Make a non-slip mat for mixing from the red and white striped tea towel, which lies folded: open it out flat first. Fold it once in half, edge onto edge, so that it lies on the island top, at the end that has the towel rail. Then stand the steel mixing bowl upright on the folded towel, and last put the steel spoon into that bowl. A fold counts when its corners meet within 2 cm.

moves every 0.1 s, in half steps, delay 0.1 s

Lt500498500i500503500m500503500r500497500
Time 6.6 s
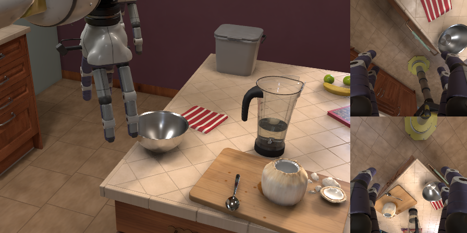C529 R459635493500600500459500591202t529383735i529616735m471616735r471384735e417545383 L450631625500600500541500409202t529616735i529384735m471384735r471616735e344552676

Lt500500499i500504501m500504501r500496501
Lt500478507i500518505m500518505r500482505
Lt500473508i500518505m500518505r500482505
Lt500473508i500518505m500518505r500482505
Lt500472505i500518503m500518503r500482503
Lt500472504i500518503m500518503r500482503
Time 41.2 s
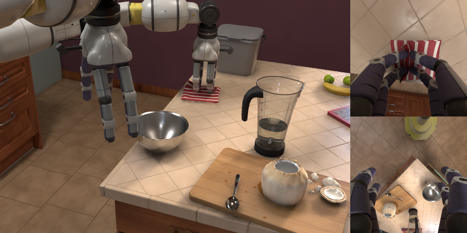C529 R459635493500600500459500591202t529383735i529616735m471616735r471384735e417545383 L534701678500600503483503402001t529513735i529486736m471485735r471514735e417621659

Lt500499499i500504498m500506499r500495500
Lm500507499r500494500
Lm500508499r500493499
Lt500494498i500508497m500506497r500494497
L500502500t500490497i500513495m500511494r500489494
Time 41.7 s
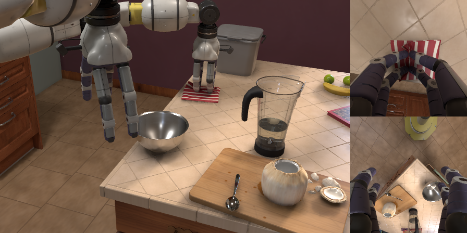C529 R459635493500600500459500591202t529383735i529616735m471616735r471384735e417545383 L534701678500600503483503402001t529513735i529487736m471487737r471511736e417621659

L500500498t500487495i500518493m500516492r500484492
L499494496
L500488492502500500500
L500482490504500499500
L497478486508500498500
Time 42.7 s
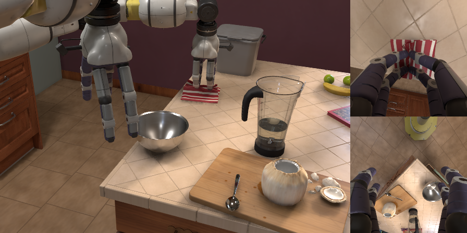C529 R459635493500600500459500591202t529383735i529616735m471616735r471384735e417545383 L534695675502600509483509402000t529512735i529487736m471488735r471511735e415616662

hold
hold
hold
L498500482502500501500
L497496462508498500500
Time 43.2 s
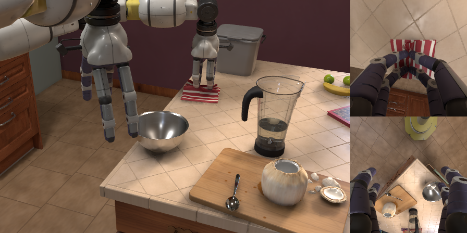C529 R459635493500600500459500591202t529383735i529616735m471616735r471384735e417545383 L534695674502600509483509402000t529512735i529487736m471488735r471511735e414616662

L494492434516496498500
L489490414520494497500
L488492400524494498500
L489492398528494497500
L489496396531494499500
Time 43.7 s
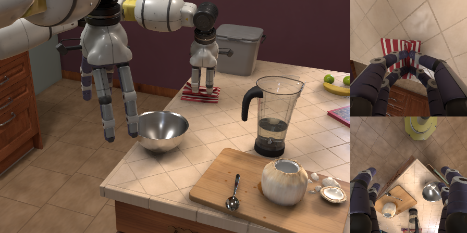C529 R459635493500600500459500591202t529383735i529616735m471616735r471384735e417545383 L531693654504596528488528405000t529512735i529487736m471488735r471511735e415611661

L489500398533494500500
L489504398533492500500
L489508396535492500500e558486410
L489510404535494502500
L490512408533494502500
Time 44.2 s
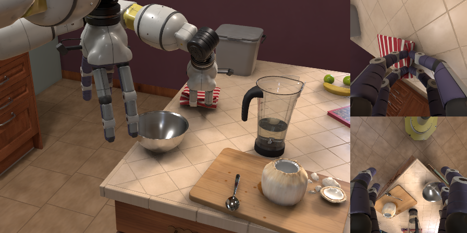C529 R459635493500600500459500591202t529383735i529616735m471616735r471384735e417545383 L529693630505584554495555416000t529512735i529487736m471488735r471511735e425608646

L495510427527494502500
L496506451519496502500e532496428
L497502478e515488461
Li500519492
hold
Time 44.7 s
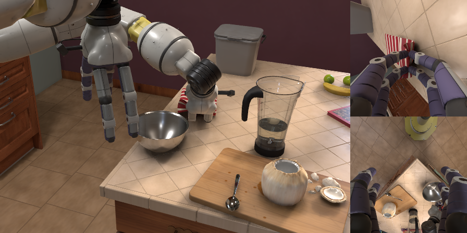C529 R459635493500600500459500591202t529383735i529616735m471616735r471384735e417545383 L527694614502570572498572430000t529512735i529487736m471488735r471511735e435607626

hold
hold
hold
L500500500
hold
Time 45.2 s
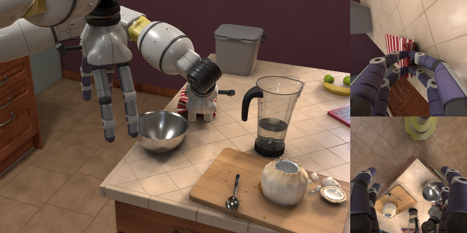C529 R459635493500600500459500591202t529383735i529616735m471616735r471384735e417545383 L527694614502570571497571430000t529512735i529487736m471488735r471511735e435607626

L500498498502500500500
L501492496508500500500
L500486492516500500500
L499480486525500500500e518490446
L500476484531500499500e521480427
L500472484533500498500e520478421
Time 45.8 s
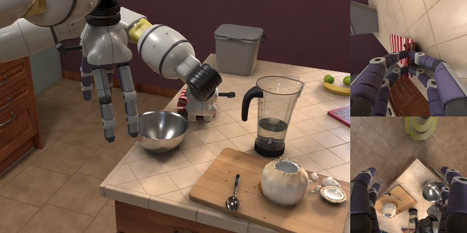C529 R459635493500600500459500591202t529383735i529616735m471616735r471384735e417545383 L526691613502562578498578438000t529512735i529487736m471488735r471511735e437606620

L501474485529500499500
L500482490520500499500
L501490496512500499500
L500496498
hold
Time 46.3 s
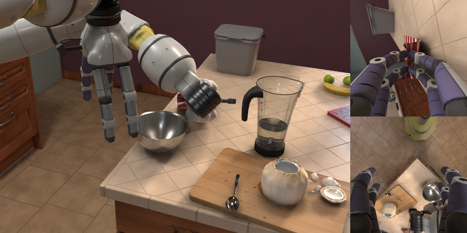C529 R459635493500600500459500591202t529383735i529616735m471616735r471384735e417545383 L527685611503544590499590456000t529511735i529487736m471488735r471511735e441603606

hold
hold
hold
L501496496494500501500t500492496i500514493m500511494r500489494
L503490487488500501500t500508499i500497497m500494498r500506498
L505480478480500501500t500525500i500478499m500476500r500525500
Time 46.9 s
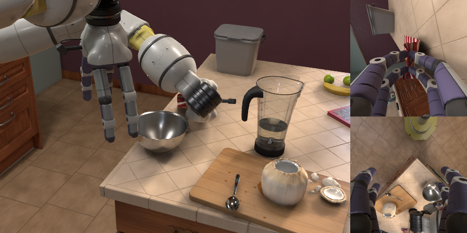C529 R459635493500600500459500591202t529383735i529616735m471616735r471384735e417545383 L527684610503546589498589454000t529512735i529487736m471488735r471511735e441603606

L507476471471498501500t500528500i500470499m500470500r500531500
L507474478465498500500t500522500i500474501m500475501r500526501
L506478490465500500500
L503482505465500500500i500496500m500496500r500504500
L501486514463500501500
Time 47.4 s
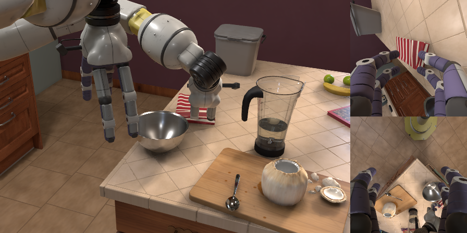C529 R459635493500600500459500591202t529383735i529616735m471616735r471384735e417545383 L528679604502568573498573432059t529542734i529458735m471458735r471543735e437598613

L501488520463500501500
L500492525463500501500
L501496529465500500500
L498498535465500500500
L493506547466502502500
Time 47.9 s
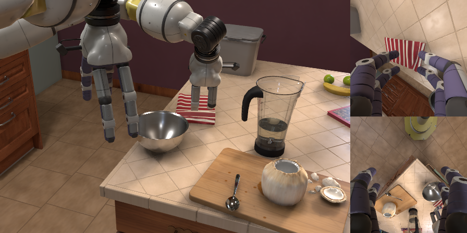C529 R459635493500600500459500591202t529383735i529616735m471616735r471384735e417545383 L528678609501590544497544410060t529543734i529457734m471457734r471543735e428597636

L490514562464502503500
L490522570463504501500
L491524572465504500500
L490530568467502502500
L492534562469502501500
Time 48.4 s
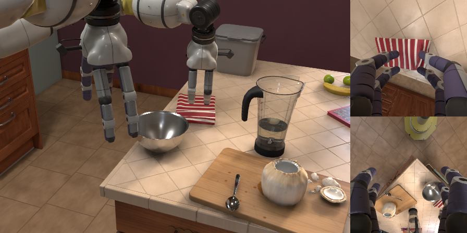C529 R459635493500600500459500591202t529383735i529616735m471616735r471384735e417545383 L526683624500599516493516402060t529543734i529457734m471457734r471543735e418603654

L497534546477502499500
L499528529485500499500
L500514510
hold
L500500500
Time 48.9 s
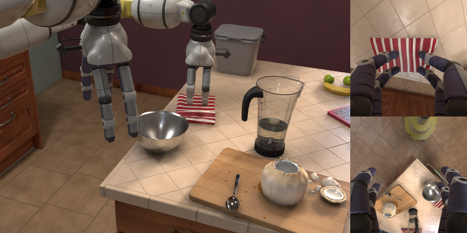C529 R459635493500600500459500591202t529383735i529616735m471616735r471384735e417545383 L525690631500600500492500400060t529543734i529457734m471457734r471543735e412611664

hold
hold
hold
L506508499500502500500
L512518497498506500500
L520530497496508501500
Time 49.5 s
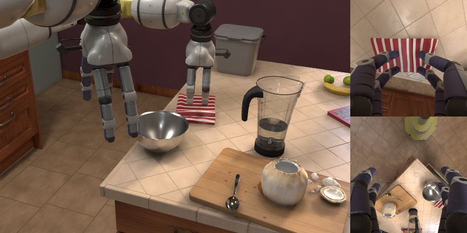C529 R459635493500600500459500591202t529383735i529616735m471616735r471384735e417545383 L526690632500600500491500400060t529543734i529457734m471457734r471543735e412611663

L528534497496510501500
L524532496498508500500
L516522496500506498500
L508508498
hold
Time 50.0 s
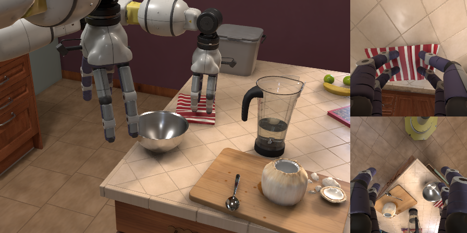C529 R459635493500600500459500591202t529383735i529616735m471616735r471384735e417545383 L531698631499600497483497401060t529543734i529457734m471457734r471543735e417616658

L500500500
hold
hold
L500504500
L500508500
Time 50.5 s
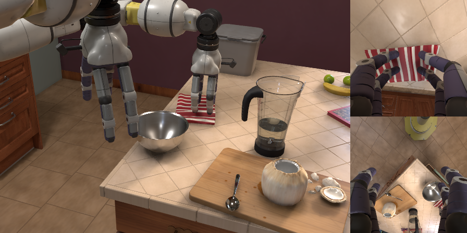C529 R459635493500600500459500591202t529383735i529616735m471616735r471384735e417545383 L532698631499600498483498401060t529543734i529457734m471457734r471543735e417616659

L500512500
L500514500
L500512500e500498500
L500506500
L500502500
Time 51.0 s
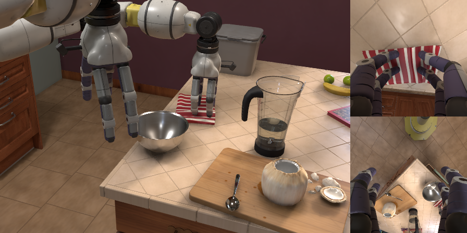C529 R459635493500600500459500591202t529383735i529616735m471616735r471384735e417545383 L532701631499600498483498401059t529543734i529458734m471457734r471543735e417617659

L500504500
hold
hold
L500504498t500512500i500485500m500486500r500512500
L499504496t500520500i500474500m500475500r500520500
L499504494i500472500m500473499
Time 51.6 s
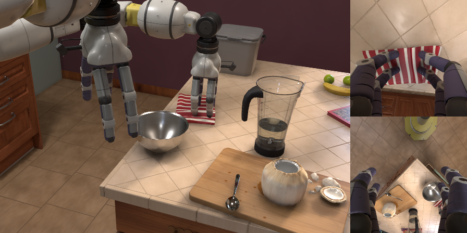C529 R459635493500600500459500591202t529383735i529616735m471616735r471384735e417545383 L532701630500600498483498401072t529549734i529452734m471452734r471548735e417616659

L499504494i500478500m500478499
L499504494i500486500m500487499
L499504494i500492500m500498500
L499504494t500495500i500506501m500508501r500493500
L499504494t500486499i500523499m500524500r500481498
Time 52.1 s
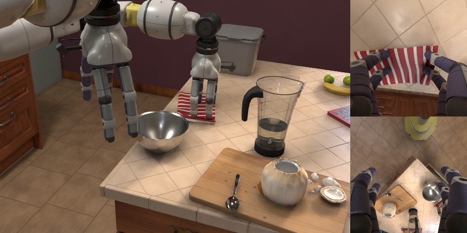C529 R459635493500600500459500591202t529383735i529616735m471616735r471384735e417545383 L531701629500600498483498401109t529562734i529427734m471426733r471562735e417616659

L499504494t500477496i500538496m500536496r500467494
L498504492t500477496i500537495m500535495r500469493
L500502492t500510502i500493502m500493502r500515502
L501500494t500523504i500476504m500477504r500531505
L499500494
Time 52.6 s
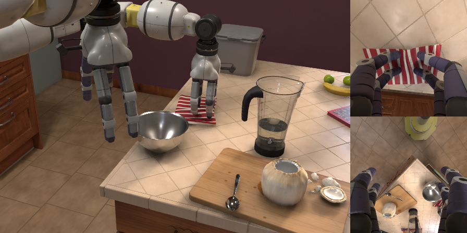C529 R459635493500600500459500591202t529383735i529616735m471616735r471384735e417545383 L531702627500600498483498401066t529548733i529456733m471455733r471542732e417616658

L499504496i500483501m500485501
Li500489500m500491500
Lm500493500
L498506500
hold
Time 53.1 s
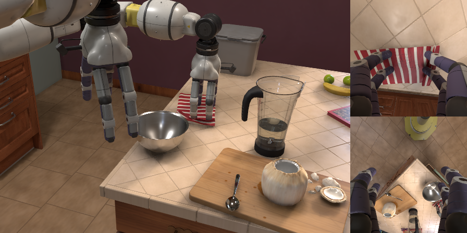C529 R459635493500600500459500591202t529383735i529616735m471616735r471384735e417545383 L531701626500600498483498401104t529563735i529433734m471435735r471562735e418616658

Li500499501m500498500
Li500500501
Lt500507500i500494501m500492500r500509500
L498504499t500519500i500480500m500478500r500523500
L499506494t500519500i500476499m500475499r500528499
L499506494i500478498m500479498r500522498
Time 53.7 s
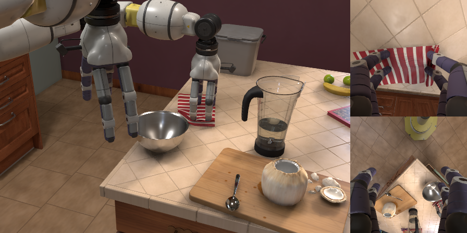C529 R459635493500600500459500591202t529383735i529616735m471616735r471384735e417545383 L531701625500600498483498401127t529575735i529423735m471421735r471576735e417616659

L499506494i500486498m500488498r500505499
L499504494i500493500m500499500r500496501
L499502494i500498500m500508501r500493501
L499502494t500493500i500509502m500510502r500493501
L499502494t500483499i500526502m500523502r500481501
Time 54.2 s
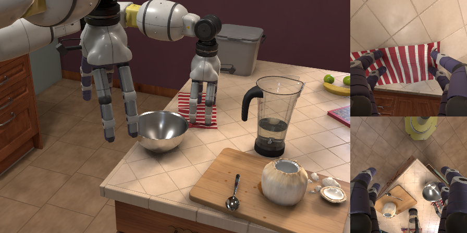C529 R459635493500600500459500591202t529383735i529616735m471616735r471384735e417545383 L531701623500600499483499401149t529581735i529407734m471412734r471583735e418616658

L499502494t500472498i500543501m500537501r500466499
L499504494t500470496i500548497m500545497r500457496
L499506494i500532496m500530496r500472496
L499504494t500477497i500525495m500524495r500477495
L499500494t500484499i500510498m500510498r500490498
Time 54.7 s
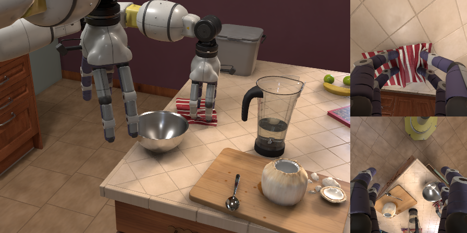C529 R459635493500600500459500591202t529383735i529616735m471616735r471384735e417545383 L530702622500600498483498401056t529543731i529461731m471460731r471538731e418616658

L499500494500500500500t500491501i500501501m500501501r500498501
L499500496t500497502i500497502m500497502
Lt500499502i500496502m500496502r500503502
Lt500499502i500497502m500497502r500503502
hold
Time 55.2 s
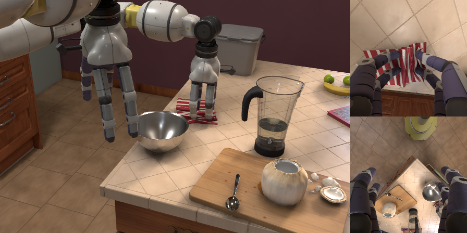C529 R459635493500600500459500591202t529383735i529616735m471616735r471384735e417545383 L530702621500600498483498401044t529532733i529462732m471461733r471536732e418616658

hold
Li500499501
Lt500501501i500498501m500498501r500501501
L500504500t500520506i500481505m500481505r500519505
L500504500502500501500t500556507i500451506m500451506r500550506
Lt500576500i500436502m500437502r500564501
Lt500561494i500436495m500436495r500558496
Lt500540489i500451489m500452489r500535494
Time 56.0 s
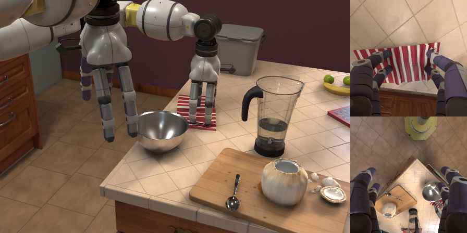C529 R459635493500600500459500591202t529383735i529616735m471616735r471384735e417545383 L530701620500600500483500401164t529598740i529409739m471407740r471593739e418615657

L499508502498500500500i500466489m500477493r500520495
Lt500505499i500480492m500497499r500512496
Lt500497502i500505502m500507502r500503499
L502500500t500495503i500515506m500508503r500498501
Lt500495502i500515506
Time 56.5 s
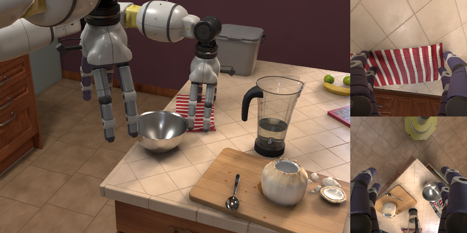C529 R459635493500600500459500591202t529383735i529616735m471616735r471384735e417545383 L530702621500600499483499401202t530622733i529367728m471378733r471621733e418616658

Lt500496501i500508503r500497501
Li500504502m500503501
Li500504501
Li500503501
Li500503501
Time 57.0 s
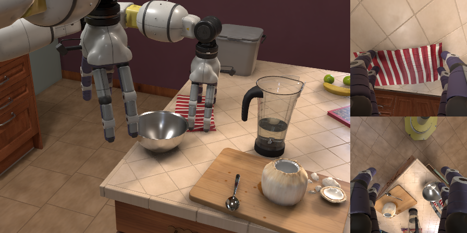C529 R459635493500600500459500591202t529383735i529616735m471616735r471384735e417545383 L530702621500600500483500401202t529617734i529383734m471384735r471617735e418616657

L500502500500500500500
hold
Li500502501
Lm500499500
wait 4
Li500501501
hold
Lr500499500
L500502502498500500500
Li500501500
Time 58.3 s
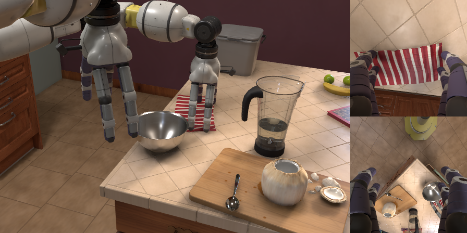C529 R459635493500600500459500591202t529383735i529616735m471616735r471384735e417545383 L530702621500600500483500401202t529617734i529383735m471383735r471617734e418616657

hold
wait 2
L500500498i500501500
L499500496
L499502494r500501500
L499502494
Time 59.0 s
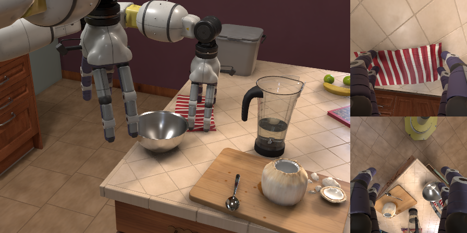C529 R459635493500600500459500591202t529383735i529616735m471616735r471384735e417545383 L530702621500600500483500401202t529617734i529384735m471383735r471616734e418616657

L499500494
L499500494m500501500
L499500494
L499494496
L501484498500500500500
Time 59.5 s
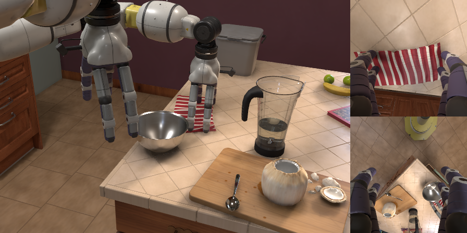C529 R459635493500600500459500591202t529383735i529616735m471616735r471384735e417545383 L530702619500600500483500401202t529617734i529383734m471384735r471617734e418616657

L502464500
L500450500502500500500i500499500
L500446500
L500454500
L500474500
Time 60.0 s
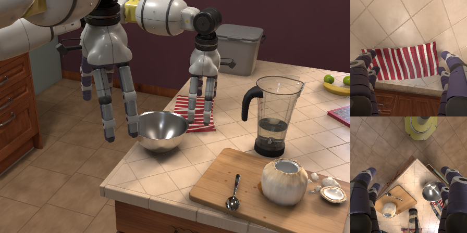C529 R459635493500600500459500591202t529383735i529616735m471616735r471384735e417545383 L530692619500600501483501401202t529617734i529383735m471384735r471617734e418612657

hold
hold
hold
L497506503500498500500
L492514510500496500500
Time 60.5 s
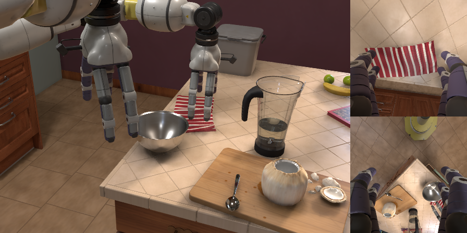C529 R459635493500600500459500591202t529383735i529616735m471616735r471384735e417545383 L530689619500600501483501401202t529617734i529383735m471384735r471617734e418610656

L486524520500492500500
L483530525500490500500e483506523
L480536528498488500500e481508525
L479534526498488500500
L482532521500492500500
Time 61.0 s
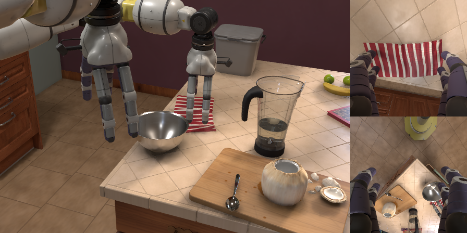C529 R459635493500600500459500591202t529383735i529616735m471616735r471384735e417545383 L526695624500600501491501400202t530617734i529383735m471384735r471617734e415612661

L491528513500494500500
L496520507
L499512502
hold
Lr500499500
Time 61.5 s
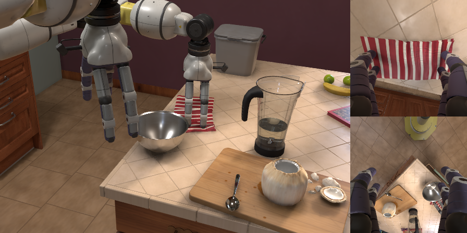C529 R459635493500600500459500591202t529383735i529616735m471616735r471384735e417545383 L524702627500600500496500400202t530617734i529383735m471384735r471617734e412615665

hold
hold
hold
L500502500
hold
hold
L500504500
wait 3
L511502503500504500500i500501500r500500501
L524504506500506500500
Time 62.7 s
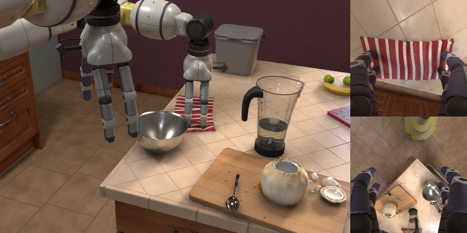C529 R459635493500600500459500591202t529383735i529616735m471616735r471384735e417545383 L523702627500600500496500400202t529617734i529383734m471383734r471617734e412615665

L542504512502510500500
L555502515502514500500r500499500
L562504516502516500500
L564504517502516500500
L564502517501514498500
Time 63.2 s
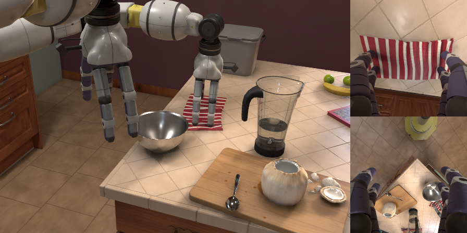C529 R459635493500600500459500591202t529383735i529616735m471616735r471384735e417545383 L535702630499600500485499401202t529617734i529383734m471383734r471617735e421617655

L564504519501514498500
L562504518503514497500i500501501
L559504512503514497500
L550504512503512497500
L537504509503508497500i500502501
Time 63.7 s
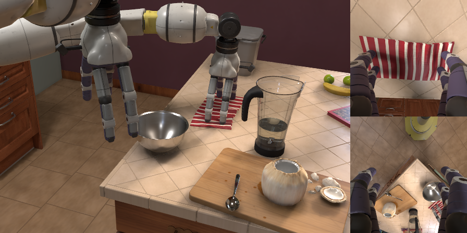C529 R459635493500600500459500591202t529383735i529616735m471616735r471384735e417545383 L551702635499600499472499404202t529617734i529382734m471383734r471616735e435620631

L520504505
L509504502
Li500502501m500500501
hold
hold
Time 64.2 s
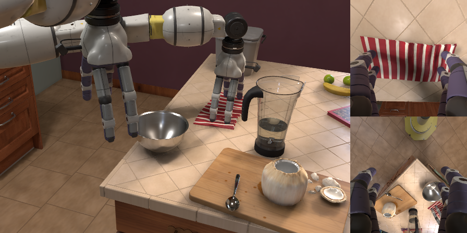C529 R459635493500600500459500591202t529383735i529616735m471616735r471384735e417545383 L556702636500600500468500405202t529617734i529383735m471383735r471617735e440622618

Li500501500m500501500
hold
L502496501
L502488501m500500499
L500472500
L500458498i500499499
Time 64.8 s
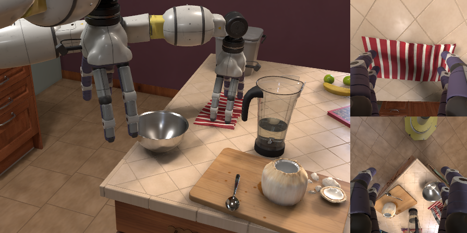C529 R459635493500600500459500591202t529383735i529616735m471616735r471384735e417545383 L556700636500600500468500405202t529617734i529384735m471384735r471617735e440621617

L500458498m500499500
L500472498
L499488502i500499500
hold
hold
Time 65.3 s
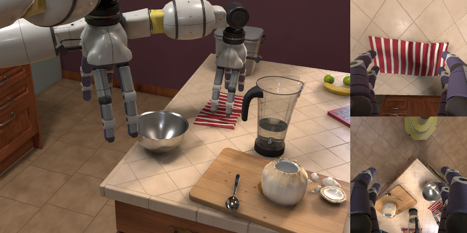C529 R459635493500600500459500591202t529383735i529616735m471616735r471384735e417545383 L556693636500600500468500405202t529617734i529383734m471383734r471617735e441618613

L500500498
Lt500497501i500503500m500503500r500498500
Lt500498500i500506501m500506501r500494501
Lt500475508i500518505m500518505r500482505
L500500500500502500500t500473508i500518505m500518505r500482505
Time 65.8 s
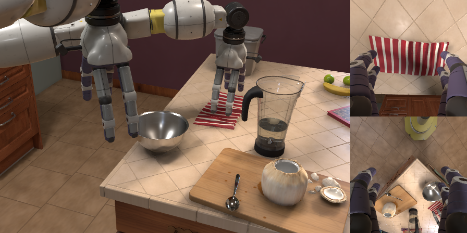C529 R459635493500600500459500591202t529383735i529616735m471616735r471384735e417545383 L556692636500600500468500405201t529614735i529388735m471388735r471612735e441618613

Lt500473507i500518504m500518504r500482504
Lt500472505i500518504m500518504r500482504
Lt500472503i500518503m500518503r500482503
Lt500475501i500518502m500518502r500482502
Lt500484500i500518502m500518502r500482502
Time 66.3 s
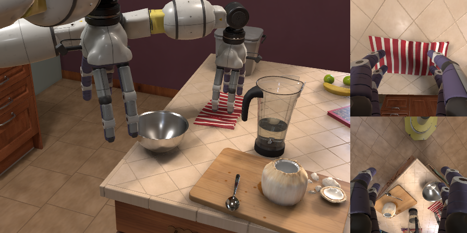C529 R459635493500600500459500591202t529383735i529616735m471616735r471384735e417545383 L556692636500600501467500405130t529570746i529414742m471414742r471586742e441618613

Lt500488499i500518501m500518501r500482501
Lt500490498i500518500m500518500r500482500
Lt500491497i500518500m500518500r500482500
Lt500491496i500518499m500518499r500482499
Lt500478492i500534492m500534492r500466492
